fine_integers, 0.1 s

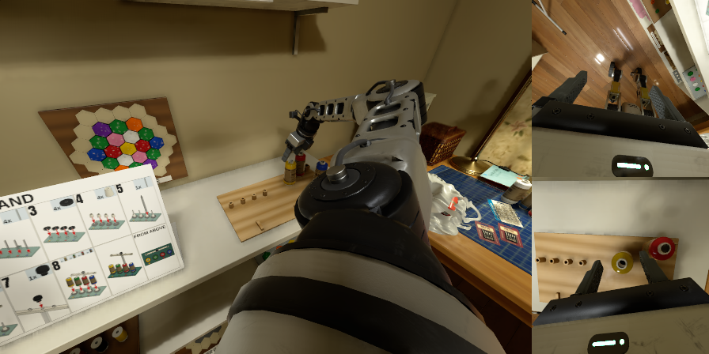R 271 -757 146, 39 -16 -91, -36 -93 1, 65. L 340 146 311, 0 0 -100, 0 -100 0, 110. Base. Head -66 35. Camera 76 -80 536, 33 -74 -58, -91 -41 0
27065,-75699,14610,29366,-5501,6427,6526,34043,14634,31084,-31413,1,5,11000,0,0,0,-11483,6193

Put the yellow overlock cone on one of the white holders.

27044,-75653,13511,29370,-5497,6422,6526,34043,14633,31085,-31411,3,9,11000,15,9,1,-11463,6189
